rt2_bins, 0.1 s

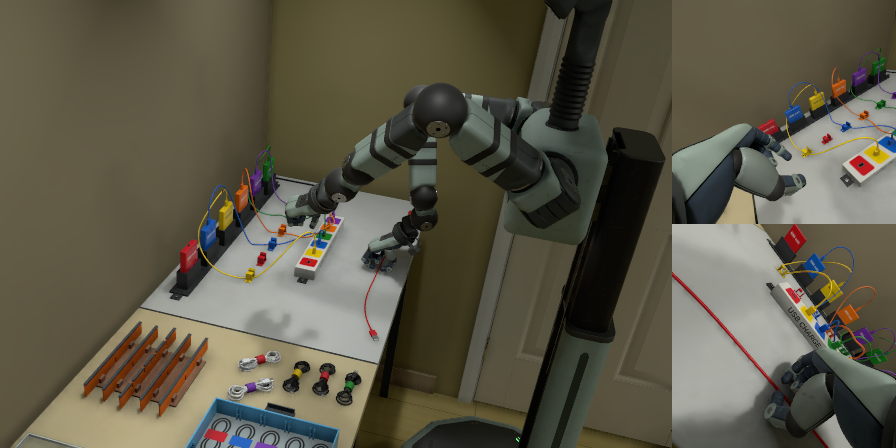R 407 -97 -4, 0 0 -100, 100 -3 0, 6, tips 15 26 90, 15 52 90, 6 37 62, -8 34 55. L 558 137 220, -2 -45 -89, -100 1 1, 13, tips 13 -21 105, 13 -57 105, 6 -37 63, -8 -34 55. Base. Camera 221 1475 945, 17 -87 -46, -97 -24 10

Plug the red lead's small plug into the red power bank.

0 128 128 128 128 128 128 245 128 129 128 128 126 129 128 128 128 128 128 128 128 128 128 128 128 128 214 128 128 128 128 128 128 128 128 128 128 128 128 128 128 128
